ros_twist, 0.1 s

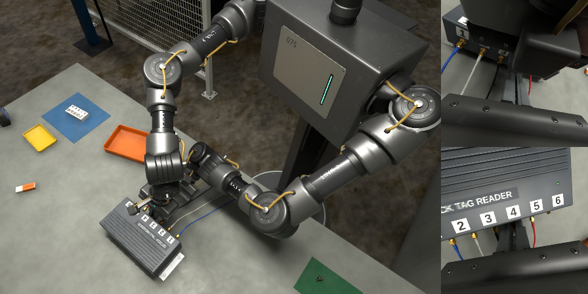R 613 -49 898, 25 -17 -95, 27 -93 24, 8. L 585 -56 898, 87 12 -48, 27 -93 26, 2. Base. Camera 668 384 1786, -34 -48 -81, -82 57 0

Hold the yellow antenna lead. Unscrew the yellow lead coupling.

right_twist: {linear: {x: 0.005, y: -0.009, z: 0.003}, angular: {x: 0.41, y: 0.12, z: 0.04}}
right_gripper: {position: 0.023}
left_twist: {linear: {x: 0.000, y: 0.000, z: 0.000}, angular: {x: 0.00, y: 0.00, z: 0.00}}
left_gripper: {position: 0.000}
cmd_vel: {linear: {x: 0.000, y: 0.000}, angular: {z: 0.00}}
